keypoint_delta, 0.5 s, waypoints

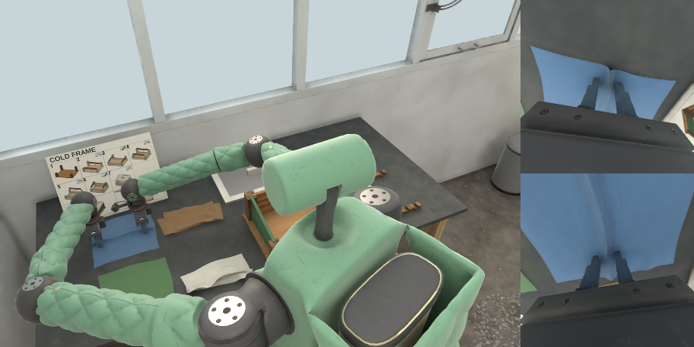R -503 1222 1151, 0 100 0, -38 0 92, 27. L -667 1222 1084, 0 100 0, -38 0 92, 29. Base. Camera 1235, -2 63 77, 100 3 0

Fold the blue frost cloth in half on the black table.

R500502499497500510504499491 L500502500505500488495500512 B500500500
